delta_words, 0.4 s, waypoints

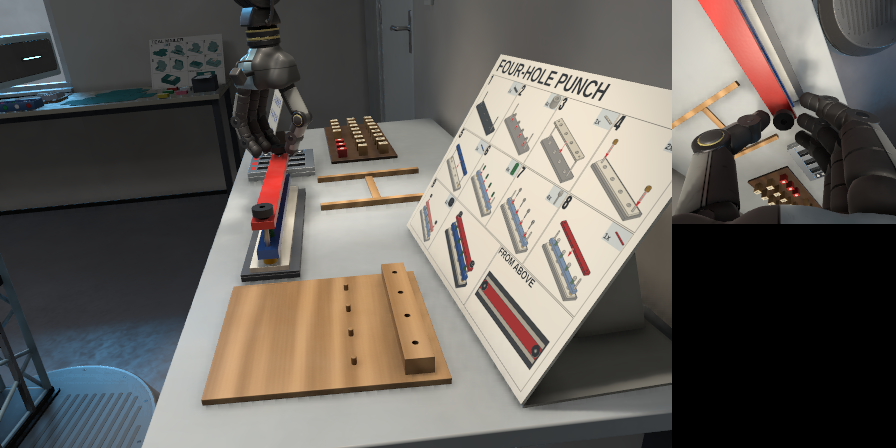R -132 242 957, 1 100 0, -88 0 48, 36, tips 0 -31 176, 30 29 178, 0 28 178, -30 28 178. Base. Camera 360, -3 40 91, 100 8 0

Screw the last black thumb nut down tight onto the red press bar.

R right 1 up 1 near 1 cw 1 close 15t500508500i500491500m500492500r500492500 B500500500
